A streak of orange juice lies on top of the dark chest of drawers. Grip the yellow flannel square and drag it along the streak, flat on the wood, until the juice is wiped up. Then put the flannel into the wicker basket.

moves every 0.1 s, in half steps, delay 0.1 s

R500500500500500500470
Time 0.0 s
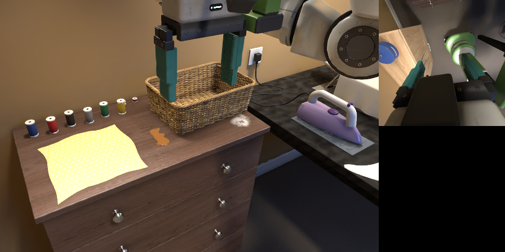C534 R502551346500600500584500554094e493528419

R489510506e509498516
R469528516e527488538
R451548530e544480557
R440562540501498502500e552478565
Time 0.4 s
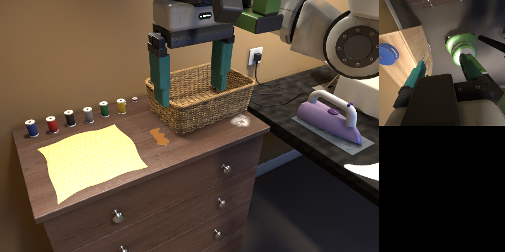C534 R497557349500600501584499554079e498526427

R434570551e558472563
R436572556501496502500e553480552
R440572561503496503500e543504547
R445574564503496503500
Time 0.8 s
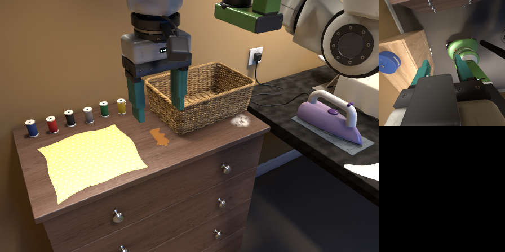C534 R485570359499600502583500556064e506523436

R448572567503496503500
R451572568
R451570568501496502500
R447568570503496503500
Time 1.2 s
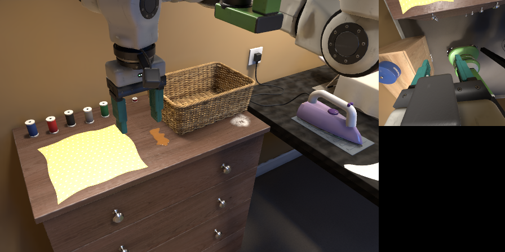C534 R472588375498600503581500558064e515533445

R445566570503496503500
R442564569503496503500
R441562572
R440560570503496503500
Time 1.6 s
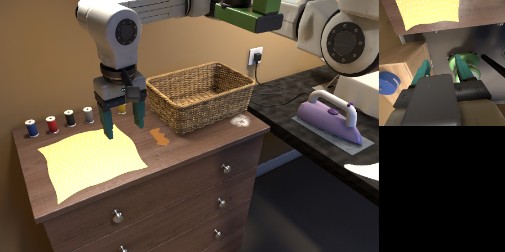C534 R460602391497600505580500560064e518540448

R439560570
R439560570503496501500
R436558569503496503500
R436556569e490536489
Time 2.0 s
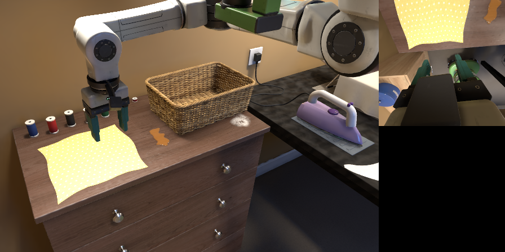C534 R449614404496600506578499562064e518545448

R436556569501498504500
R435556567503496503500
R443546558
R457536543
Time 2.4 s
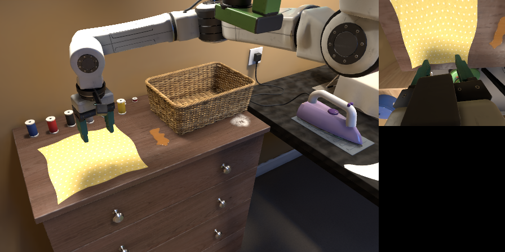C534 R435626419494600508577500564064e515552444

R473520526
R488506508501498502500
hold
hold
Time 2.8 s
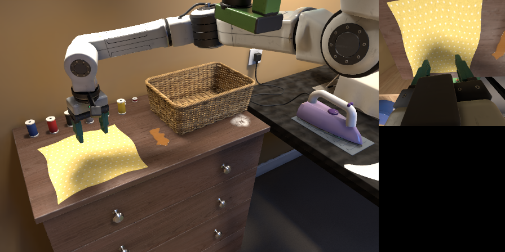C534 R430630424494599508576500565064e512555441

hold
hold
hold
R499498498
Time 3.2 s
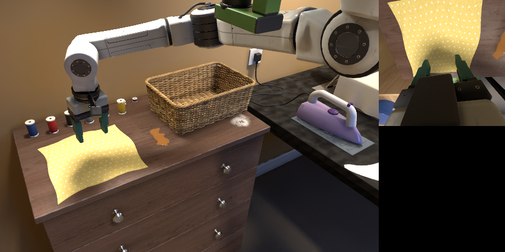C534 R430630424493599508576500565064e512555441

hold
R499498498
hold
hold
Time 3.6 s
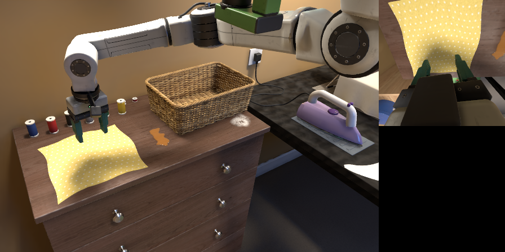C534 R430629423493599508576500565064e512555441

R495518504
R489540510
R483560512
R481566512
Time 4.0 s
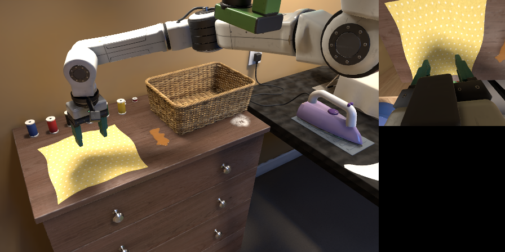C534 R428637425493599508576500565064e510559438

R487558511
R492544507
R495534504
R499532503
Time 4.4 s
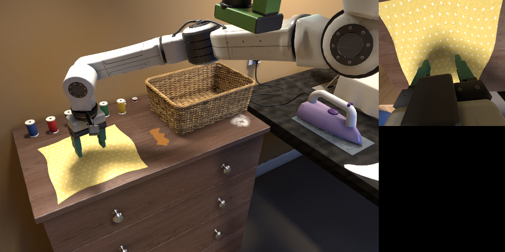C534 R426648427494599508576500565064e508565434

R499528503
R500524500
R500514500
R500504500
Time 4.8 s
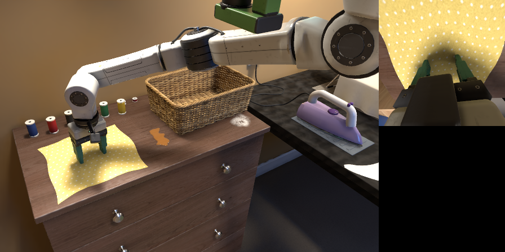C534 R426652427493599508576500565064e507567432

R500504500500500500490
R500504500500500500490
R500504500500500500490
hold
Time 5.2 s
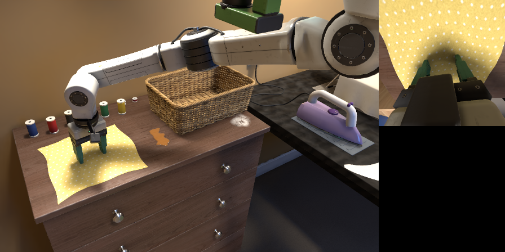C534 R426652427494600508576500565064e507567432

hold
R500504500501500502490
R500504500501500502490
R502504499500500500490
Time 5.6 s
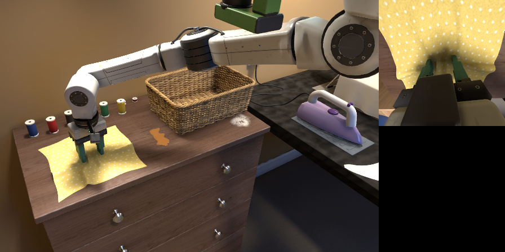C534 R426652427493599508576500565045e507567432

R499504498500500500490
R499504498500500500490
R500504500500500500490
R502504499500502500490
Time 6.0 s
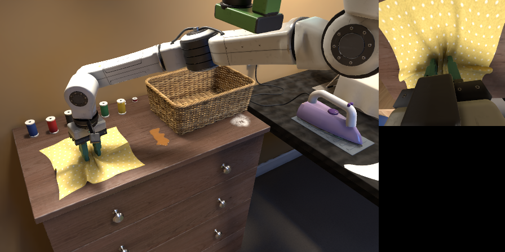C534 R425652427494599508576500565025e507567432

R502504499500502500490
R502504499500500500490
R500504500500500500492
R500504500500500500495
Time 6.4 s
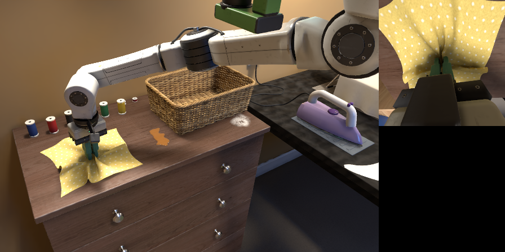C534 R425652427494600508576500564006e507567432

hold
hold
hold
hold
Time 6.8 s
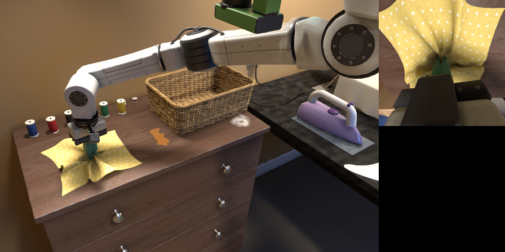C534 R425652427494600508576500564003e507567432

hold
hold
hold
hold
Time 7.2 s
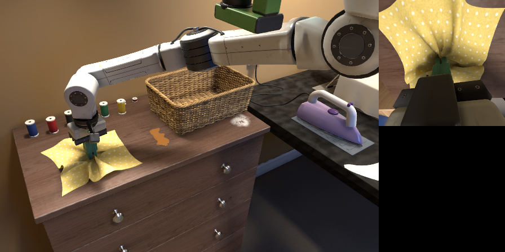C534 R425652427494599508576500564003e507567432

hold
hold
hold
hold
